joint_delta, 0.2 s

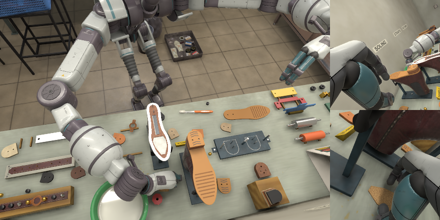R joints 117 49 -83 70 116 -65 -57, 884 -309 7, 2 2 -100, 34 94 3, 29, tips 24 24 134, 25 93 136, 8 54 93. L joints 136 52 -78 77 145 -65 -53, 828 205 383, 11 -53 -84, -20 82 -54, 31, tips 22 -32 153, 30 -83 155, 6 -83 155. Torso joints 281. Base. Camera 1012 -409 909, -43 27 -86, 48 88 3

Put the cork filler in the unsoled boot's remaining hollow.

R496499501497500500497501t500500500i500499500m500500500 L500500500500500500500501t500500500i500500500m500500500 B500500500
